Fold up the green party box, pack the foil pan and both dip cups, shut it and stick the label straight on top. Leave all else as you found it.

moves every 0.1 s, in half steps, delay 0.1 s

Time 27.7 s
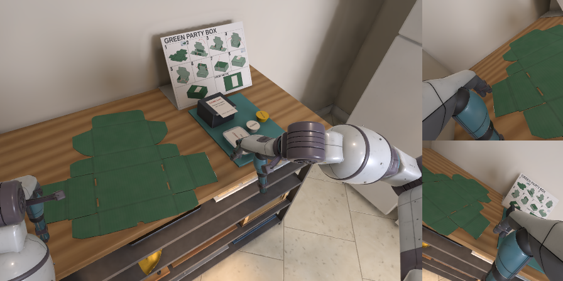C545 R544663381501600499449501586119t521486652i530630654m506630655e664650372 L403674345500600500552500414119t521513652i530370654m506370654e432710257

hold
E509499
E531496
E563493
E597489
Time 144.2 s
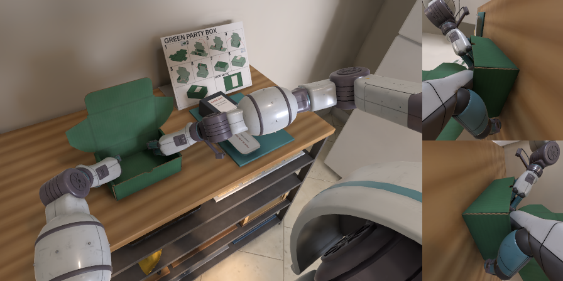C545 R475690428460567563415500447030t522533653i530583655m506583654e623620438 L426690395454567558421500438033t521467653i529412654m505415654e475660249

Rt500498500i500501500m500501500 Lt500503500i500500499m500498500
R503502500t500495500i500505500m500505500 L503504500t500506500i500495499m500494500
R504496501t500491500i500508500m500508500 L507500501t500509500i500491500m500491500
R507478498497500497500t500490500i500510500m500510500 L510486501t500511500i500490500m500490500
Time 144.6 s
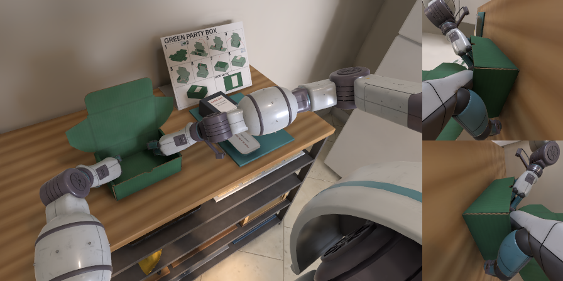C545 R475690428460567563415500447037t521530653i530587655m506586654e623620439 L426690395454567558421500438039t521471653i529411654m505412654e475660249

R508460494493498496500t500489500i500511500m500511500 L508472497497500497500t500511500i500490500m500489500
R510440490481498488500t500489500i500511500m500511500 L508452491485500489500t500511500i500489500m500489500
R515432487468500478500t500489500i500511500m500511500 L509438484475500480500t500508500
R515426487462500476500t500489500i500511500m500511500 L506430481471500476500t500505500i500497500e447456527
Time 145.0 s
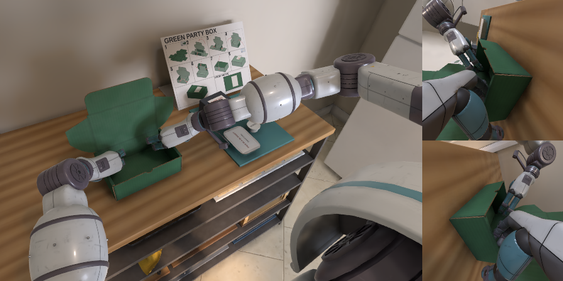C545 R478679427464575556416500446064t521516653i530600655m506600654e623610443 L428681394457573554422500438067t521485653i530397654m505398654e472657249

R519442488459502473500t500489500i500510500m500511500 L506440479465500473500e449456537
R522452491458504472500t500491500i500508500m500508500e486412515 L503446476462498470500
R534454504462504476500m500505500e514452508 L498442473464492469500
R562468522471506481500t500497500 L497446465466482466500
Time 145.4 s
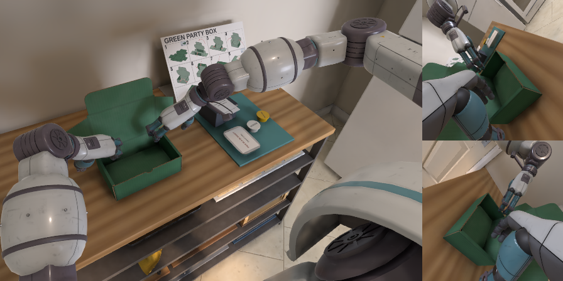C545 R483667423480592533415500447089t521504653i530613655m506613654e620586448 L430668388473591533423500437071t521488653i530396654m505396654e461647256

R588480544481510488500 L496448458473470464500
R607490561491514492500e601484509 L493448452483456465500
R614498568497516494500e609484503 L490452447488448469500
R613500570497516494500e609486498 L490456444489446471500
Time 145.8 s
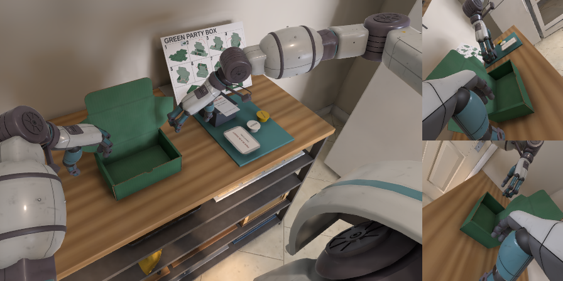C545 R503663433490597523411501454092t521502653i530614655m506614654e635582450 L429657378492599513443506418071t521488653i530396654m505396654e455641256

R610500573498518493500e604488491 L488464454492454476500
R610506573498518493500e600490487 L495486476
R609504574500518494500e597488484 L498498496500494497500
R610504575500518494500e594488481
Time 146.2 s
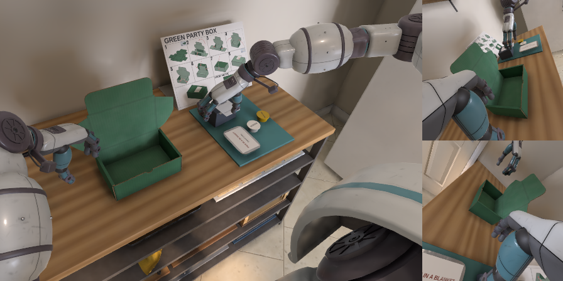C545 R527663449496597523406504466092t521502653i530614655m506614654e659579448 L428651369503600509466509406071t521488653i530396654m505396654e456638247

R610502575498518493500e590490477
R609498574500518494500e585490473
R607500570500518494500e580490470
R604506567500518494500e573494469
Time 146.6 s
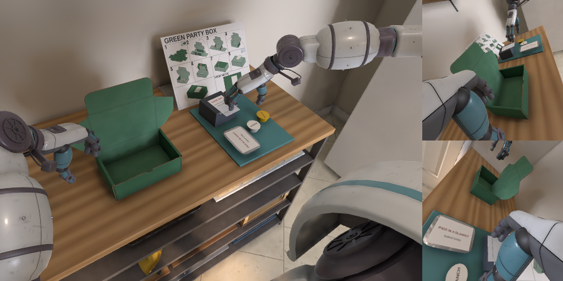C545 R551663465502597523402507479092t521502653i530614655m506614654e679577443 L428651370503600509467509406071t521488653i530396654m505396654e456639247

R594514563498516496500e561498472
R581528554498512496500e545502479
R561544540498508496500
R533554526
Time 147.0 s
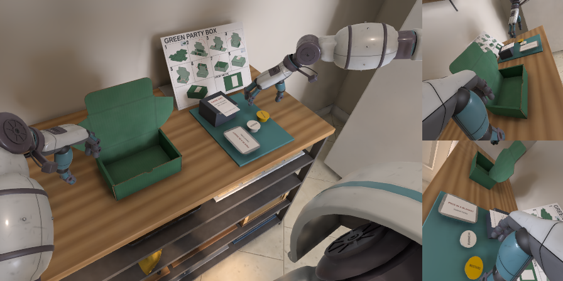C545 R571668477507597521401510490092t521502653i530614655m506614654e693577437 L428651370503600508467509406071t521488653i530396654m505396654e456639246

R515552511501500499500
R504530504
hold
hold
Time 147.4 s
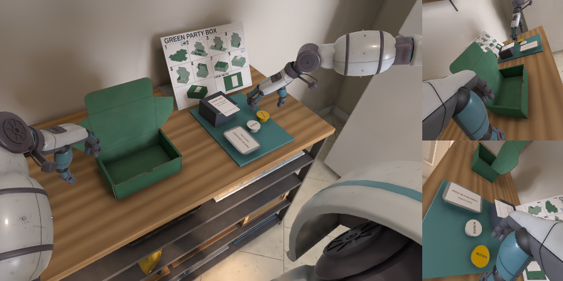C545 R574676480508597522401510490092t521502653i530614655m506614654e694580436 L428651370503600508467509406071t521488653i530396654m505396654e456639247

hold
hold
hold
R501500499 L500498503
R503498500 L500494503
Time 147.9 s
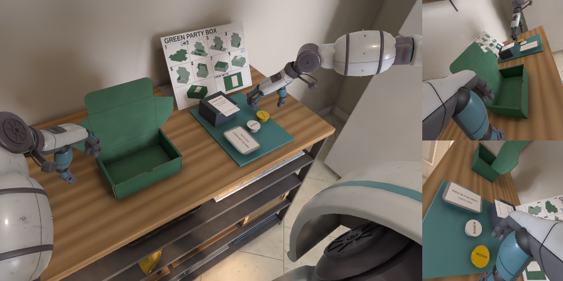C545 R574676480508597522401511490092t521502653i530614655m506614654e694580436 L428651370503600508467509406071t521488653i530396654m505396654e456639247

R503496500
hold
hold
hold
R499538499t500504500i500498500m500496500
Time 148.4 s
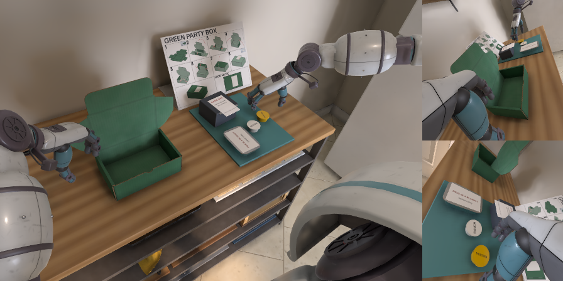C545 R575675480508597522401511490092t521502653i530614655m506614654e694579436 L428650370503600508467509406071t521488653i530396654m505396654e455638247

R498570496t500506500i500496500m500495500
R500570497t500506500m500495500e482520508
R499542501t500505500i500496500m500495500
R499518501t500505500i500496500m500495500
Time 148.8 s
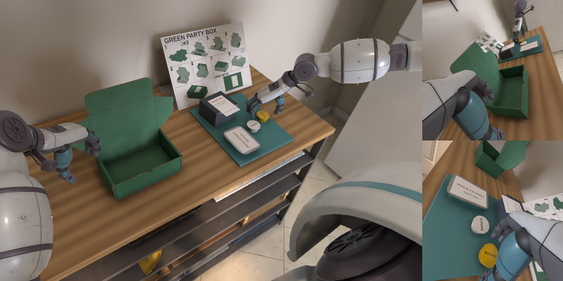C545 R575686479509597521401511490083t521507653i530610655m506610654e692583437 L428651370503600508467509406071t521488653i530396654m505396654e455638247

R501510499t500505500i500496500m500495500
Rt500505500i500496500m500495500
Rt500505500i500496500m500495500 L500500500
Rt500504500i500496500m500495500
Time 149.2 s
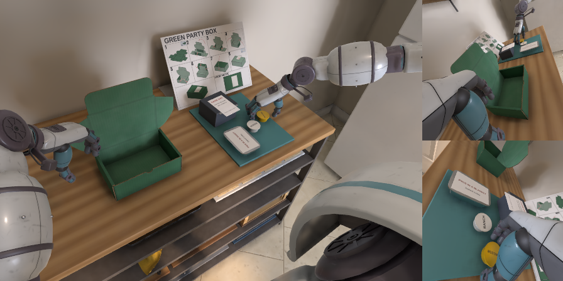C545 R575689479508597522401511490072t521512653i530606655m506603654e691584438 L428650370503600508467509406071t521488653i530396654m505396654e455638247

Rt500504500i500496500m500495500
Rt500504500i500495500m500495500
Rt500504500i500495500m500495500
Rt500504500i500495500m500495500
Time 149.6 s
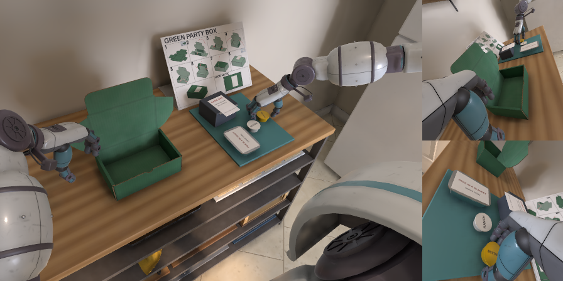C545 R575689479508597522401511490061t522518653i530600655m506597655e691584438 L428650370503600508467509406071t521488653i530396654m505396654e455638247

Rt500504500i500495500m500495500
Ri500495500m500495500
Rt500499500i500494500m499500500
Ri500494500m500501500
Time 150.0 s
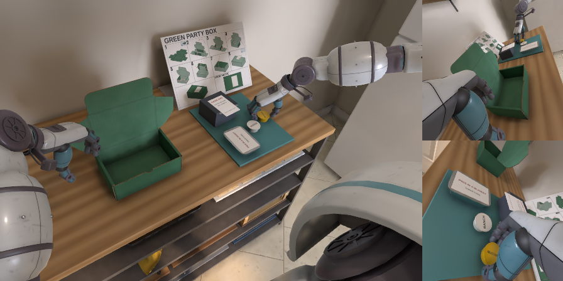C545 R575689479508597522401511490052t522521653i530594655m506592655e691584438 L428650370503600508467509406071t521488653i530396654m505396654e455638247

Ri500494500
Rt500504500i500499500m500498500
Rt500509499i500498499m500496499
Rt501512499i500496499m500496499
Ri500494499
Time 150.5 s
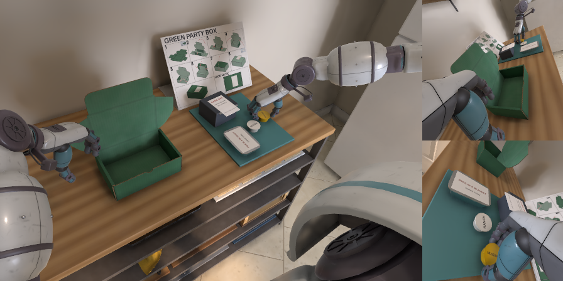C545 R575689479508597522401511490050t521520653i530590655m506591655e691584438 L428650370503600508467509406071t521488653i530396654m505396654e455638247

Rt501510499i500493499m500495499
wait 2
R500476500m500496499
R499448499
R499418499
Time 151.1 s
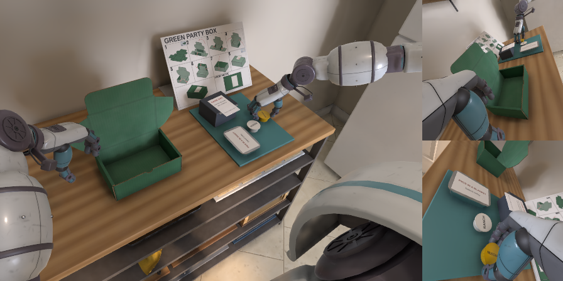C545 R575687479508597522401511490049t522521653i530589655m506591655e691583437 L428651370503600508467509406071t521488653i530396654m505396654e455638247

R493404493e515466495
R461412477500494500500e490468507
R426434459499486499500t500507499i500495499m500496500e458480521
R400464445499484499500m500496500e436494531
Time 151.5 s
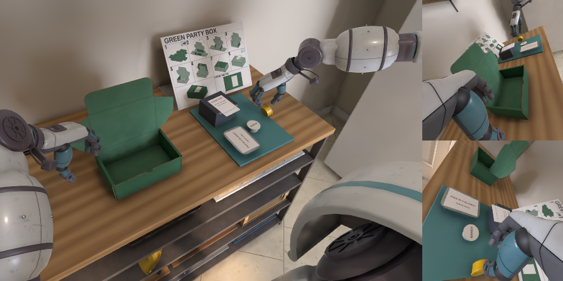C545 R571668477507597522401510489036t522530652i530583654m506587654e693577437 L428650370503600508467509406071t521488653i530396654m505396654e455638247

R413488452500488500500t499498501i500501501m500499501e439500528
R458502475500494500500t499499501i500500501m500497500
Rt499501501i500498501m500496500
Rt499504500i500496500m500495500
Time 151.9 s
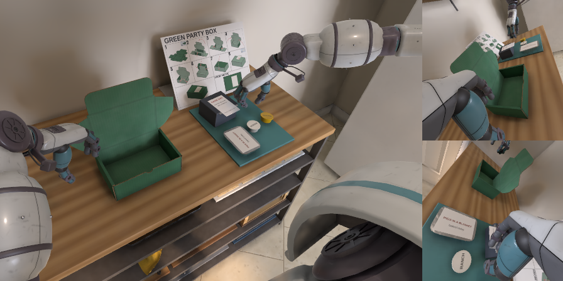C545 R554664468506597523403511480032t522531653i530582654m506584654e682576442 L427651370503600508467509406071t521488653i530396654m505396654e455638247

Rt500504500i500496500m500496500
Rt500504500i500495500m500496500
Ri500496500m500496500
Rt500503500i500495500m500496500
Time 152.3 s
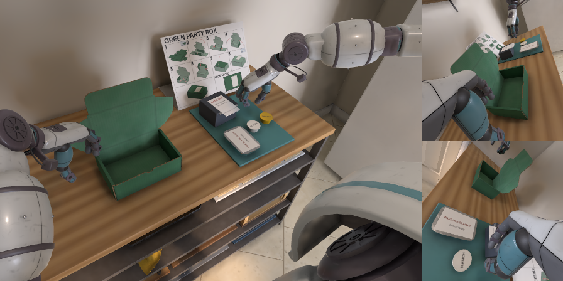C545 R556664468506597523403510480022t521536653i530577655m506578654e683576442 L428650370503600508467509406071t521488653i530396654m505396654e455638247

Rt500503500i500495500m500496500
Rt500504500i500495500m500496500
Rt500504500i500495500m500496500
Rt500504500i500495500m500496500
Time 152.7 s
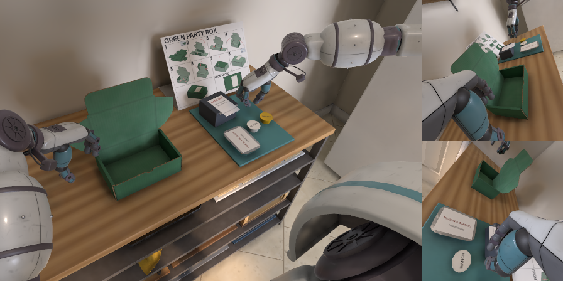C545 R555664468506597523403510480012t522540653i530571655m506573654e683576442 L428650370503600508467509406071t521488653i530396654m505396654e455638247

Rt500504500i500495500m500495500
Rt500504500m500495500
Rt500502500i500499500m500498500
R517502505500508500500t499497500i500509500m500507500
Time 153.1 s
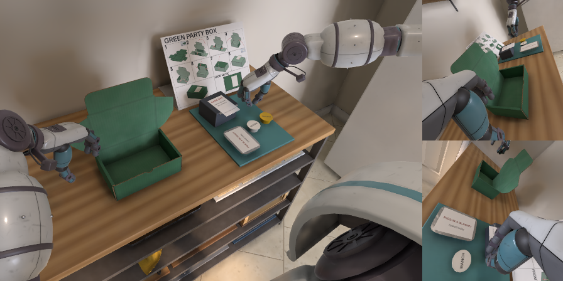C545 R555664468506597523403510480002t522544653i530565655m506567654e683576442 L428650370503600508467509406071t521488653i530396654m505396654e455638247

R542508514500522500500t499493500i500513500m500512500
R559512522500532500500t500490500i500515500m500513500
R563514523500534500500t500489500i500513500m500512500
R560514523500534500500t500489500i500511500m500511500
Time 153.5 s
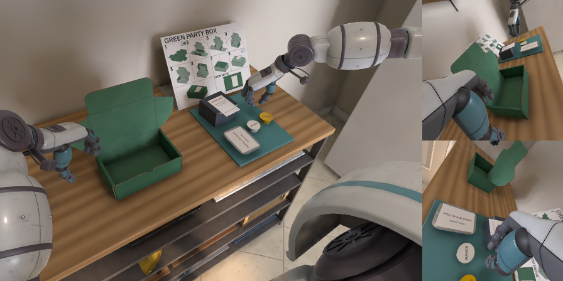C545 R563665471509597522401511494019t521539653i530577655m506578654e689577439 L428650370503600508467509406071t521488653i530396654m505396654e455638247

R557516523500532500500t500489500i500511500m500511500
R545528520500522500500t500489500i500511500m500511500e528502485
R526548513500510500500t500488500i500511500m500511500e507506496
R512544508t500488500i500511500m500511500
